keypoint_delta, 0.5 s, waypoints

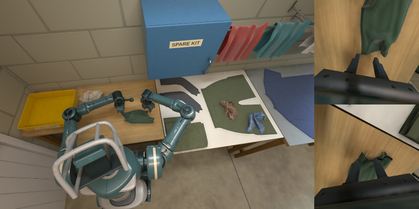R -50 1004 519, 0 100 0, 72 0 -70, 40. L -246 1003 503, -1 100 0, 3 0 -100, 40. Base. Camera 1080, 2 87 49, 100 -2 0

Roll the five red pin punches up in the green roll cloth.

R492516516489500468511500530 L497515507503500505499500496
